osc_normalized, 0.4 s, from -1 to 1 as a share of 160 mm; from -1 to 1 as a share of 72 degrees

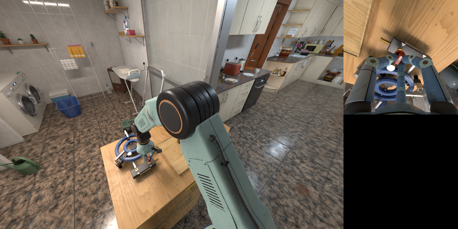R 470 144 100, -1 0 -100, -20 98 0, 9, tips 0 -17 147, 9 6 145, -8 6 144. Base. Camera 50 174 713, 74 -33 -59, -41 -91 0

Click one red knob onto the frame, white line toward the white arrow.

[0.004, 0.008, -0.043, -0.034, -0.021, 0.000, 0.99, 0.000, 0.000, 0.000, 0.000, 0.000, 0.000, 0.000, 0.000, 0.000, 0.000, 0.000, 0.000]
